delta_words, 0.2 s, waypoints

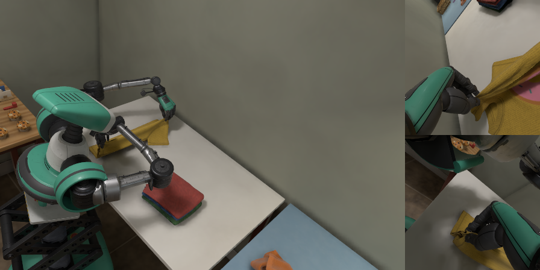R -312 1102 1210, 0 100 -1, -70 0 71, 0, tips 14 36 125, 21 49 125, 3 52 127, -13 47 122, -28 49 109. L -15 1101 1507, 10 99 10, -72 1 70, 0, tips 16 -38 125, 22 -54 126, 5 -50 127, -13 -47 122, -28 -49 109. Base. Camera 1197, 11 61 78, 98 -18 0

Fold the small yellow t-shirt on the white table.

R left 24 up 30 away 23 tipaway 0 close 1t507545475i497475487m502486492r500500500l500500500 L left 22 up 30 away 22 tipaway 0t506456474i496524488m501516491r500499500l500499500 B500500500
